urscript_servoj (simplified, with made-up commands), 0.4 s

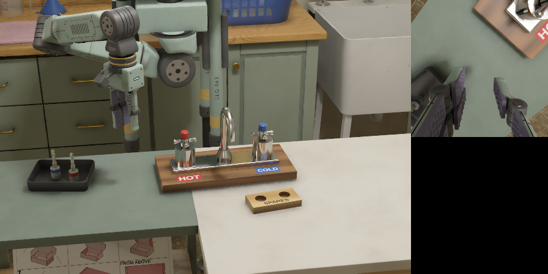R joints 83 109 -64 113 -62 105 85, 588 -143 164, 0 0 -100, 73 68 0, 34. Torso joints 595. Camera 2087 -123 838, -89 10 -44, 12 99 -2
servoj([1.4516, 1.8938, -1.1198, 1.9731, -1.0780, 1.8286, 1.4842])
rq_move(184)
set_torso([0.595])

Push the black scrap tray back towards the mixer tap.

servoj([1.5415, 1.8845, -1.1662, 1.9055, -1.1298, 1.8257, 1.0001])
